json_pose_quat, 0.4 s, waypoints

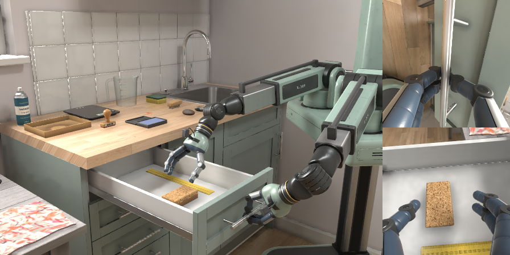R 658 195 83, 50 46 -73, 68 -73 1, 88, tips 0 -53 145, 12 52 147, -12 52 147. L 472 382 30, 52 -53 -67, 47 -47 74, 0, tips 0 3 143, 12 0 145, -12 0 145. Camera 714 1321 566, -8 -96 -28, -100 8 0
{"right": {"position": [0.658, 0.195, 0.083], "rotation": [0.132, -0.866, -0.340, -0.343], "gripper": 0.088, "thumb": [0.000, -0.053, 0.145], "index": [0.012, 0.052, 0.147], "middle": [-0.012, 0.052, 0.147]}, "left": {"position": [0.472, 0.382, 0.030], "rotation": [0.377, 0.844, 0.349, 0.153], "gripper": 0.000, "thumb": [0.000, 0.003, 0.143], "index": [0.012, 0.000, 0.145], "middle": [-0.012, 0.000, 0.145]}}

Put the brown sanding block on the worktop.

{"right": {"position": [0.656, 0.220, 0.026], "rotation": [0.133, -0.864, -0.343, -0.342], "gripper": 0.077, "thumb": [0.000, -0.047, 0.145], "index": [0.012, 0.047, 0.147], "middle": [-0.012, 0.047, 0.147]}, "left": {"position": [0.471, 0.384, 0.031], "thumb": [0.000, -0.016, 0.130], "index": [0.012, 0.016, 0.135], "middle": [-0.012, 0.016, 0.135]}}
